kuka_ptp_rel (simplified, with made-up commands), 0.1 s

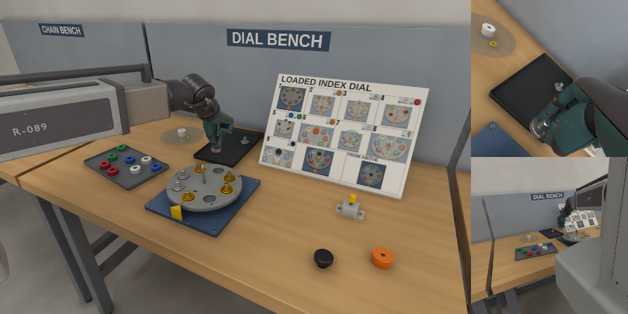R joints 16 85 78 19 -52 -32, 691 -124 91, 0 1 -100, 99 15 0, 0, tips 14 40 121, 25 59 122, 6 51 122, -8 28 64, -17 31 56. Torso joints 618. Base. Camera 41 -588 494, 74 45 -50, 50 -86 -3

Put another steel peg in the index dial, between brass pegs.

PTP_REL {A1 1.63, A2 -0.04, A3 -13.1, A4 -0.08, A5 -0.14, A6 0.12}
